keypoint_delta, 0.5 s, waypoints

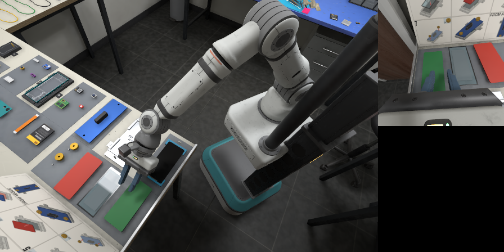R -149 638 171, -39 69 -61, -85 0 53, 30. Base. Camera 700, 6 85 52, 100 -7 0

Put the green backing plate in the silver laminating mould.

R505522453550499469451500530 B501500500
